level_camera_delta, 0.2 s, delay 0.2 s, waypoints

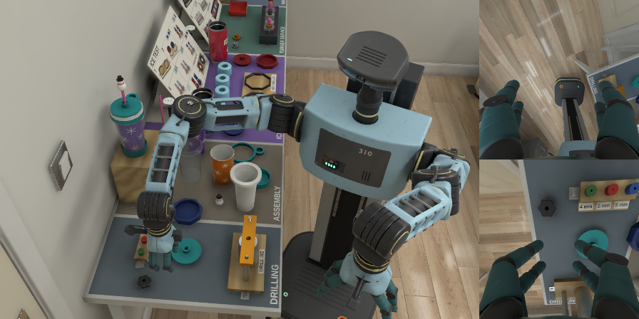R -191 1082 697, 2 100 1, 12 -1 99, 44, tips 19 -30 131, 19 30 131, -19 29 131, -19 -29 131. L 225 826 442, 0 100 0, -88 0 48, 112, tips 19 66 131, 19 -66 131, -19 -66 131, -19 66 131. Base. Camera 1192, 0 71 70, 100 0 0

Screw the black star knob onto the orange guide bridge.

R434542484499443502499i500499500m500500500 L501500500500500500500 B501500500
